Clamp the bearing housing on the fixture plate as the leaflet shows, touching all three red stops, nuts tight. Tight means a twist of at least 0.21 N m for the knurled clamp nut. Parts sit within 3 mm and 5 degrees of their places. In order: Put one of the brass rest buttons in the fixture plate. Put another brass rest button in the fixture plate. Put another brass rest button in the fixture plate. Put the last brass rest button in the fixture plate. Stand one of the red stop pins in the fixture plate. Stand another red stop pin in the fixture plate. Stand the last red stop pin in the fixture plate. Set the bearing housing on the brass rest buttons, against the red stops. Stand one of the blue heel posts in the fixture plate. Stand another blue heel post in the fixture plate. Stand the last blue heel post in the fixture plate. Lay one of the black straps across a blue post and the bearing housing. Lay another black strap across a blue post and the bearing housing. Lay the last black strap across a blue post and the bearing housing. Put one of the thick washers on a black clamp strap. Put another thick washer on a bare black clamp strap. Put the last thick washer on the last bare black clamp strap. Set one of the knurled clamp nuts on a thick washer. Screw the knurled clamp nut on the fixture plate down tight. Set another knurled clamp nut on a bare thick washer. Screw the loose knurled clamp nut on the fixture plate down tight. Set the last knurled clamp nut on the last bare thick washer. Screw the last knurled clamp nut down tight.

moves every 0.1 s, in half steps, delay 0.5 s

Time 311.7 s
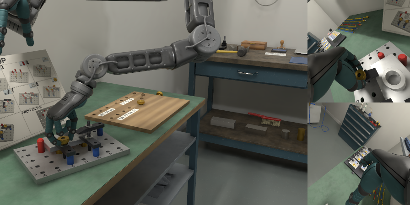C519 R429526417500600500478500403096t515488623i521606624m504606625r487607622e393518512 L437597456501600499581500558024t516473624i523433625m506434625r490460563e541537503

L500496496500588502500t498488497r500499498
L500496496502596500500e410466473
L500494496502578502500t499494499i499505499m500504499r500500499
L500494496500540500500t501500500i500499500m500501500r500501501
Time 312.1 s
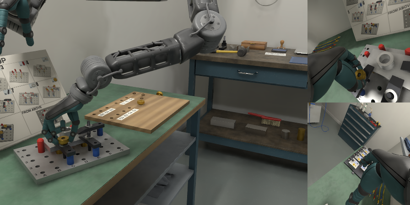C519 R429526417500600500478500403096t515488623i521606624m504606625r487607622e393518512 L437598456501600500600499501024t516472624i524433625m506434625r490459559e542526489

L501496496500490500500t500502500i500498500m500498500
L501496494500444500500t500504500i500496500m500496500
L502500498500416500500
L502502502500412500500t500502500e574530527
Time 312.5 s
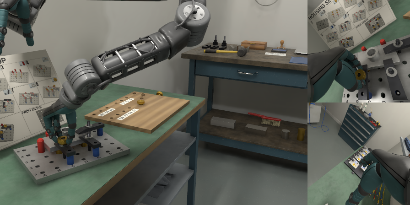C519 R429526417500600500478500403096t515488623i521606624m504606625r487607622e393518512 L437598456500600500578500438024t516473624i524433625m506433625r490458557e525519482

L500502504500418500500e557534535
L498500502500420502500
L498500502500420502500t500501500m500499500r500500502
L500500502500418500500t499502500i500499500r500500505
